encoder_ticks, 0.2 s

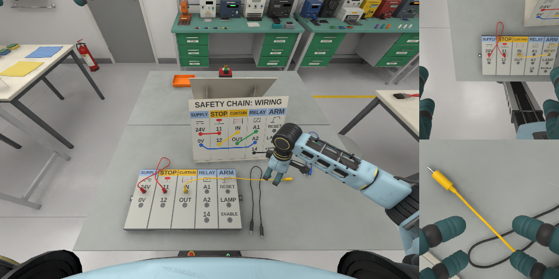R joints 37 53 -58 108 58 -98 -92, 392 -269 935, -13 -15 -98, -76 65 0, 36, tips 19 -26 110, 19 26 111, -19 27 111, -19 -27 111. L joints 153 24 -138 53 -39 115 -74, 469 271 1468, 0 0 -100, 0 -100 0, 112, tips 19 66 131, 19 -66 131, -19 -66 131, -19 66 131. Torso joints 831. Base. Head 0 53. Camera 128 0 1524, 60 0 -80, 0 -100 0
2474,2653,1391,3280,2707,928,1000,36,19,-26,110,19,26,111,-19,27,111,-19,-27,111,3793,2316,482,2650,1609,3355,1207,112,19,66,131,19,-66,131,-19,-66,131,-19,66,131,831,0,0,2048,2049,2647

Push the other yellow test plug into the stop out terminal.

2425,2701,1457,3281,2748,986,1181,36,19,-27,111,19,27,111,-19,27,111,-19,-27,111,3793,2317,482,2651,1608,3355,1208,112,19,66,131,19,-66,131,-19,-66,131,-19,66,131,831,0,0,2048,2049,2647
